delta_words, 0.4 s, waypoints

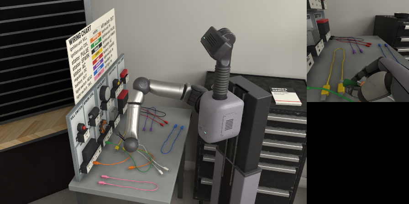R -148 1035 1389, -54 68 50, 68 0 74, 3, tips 13 27 104, 14 47 105, 5 38 52, -9 37 47. Base. Camera 1122, 0 49 87, 100 1 0

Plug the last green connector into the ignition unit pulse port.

R left 75 down 12 near 78 tipnear 1 ccw 24 close 3t503519493i504481492m500500500r500499501 B500500500
